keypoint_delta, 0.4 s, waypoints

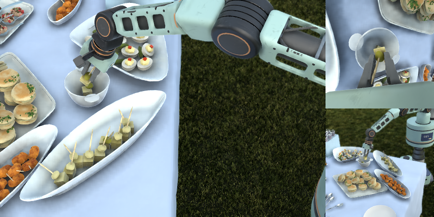R -188 1021 1130, -38 92 13, -78 -39 48, 19. Camera 1866, 2 71 70, 100 -2 0

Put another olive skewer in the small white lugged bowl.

R500514506487497485499502488
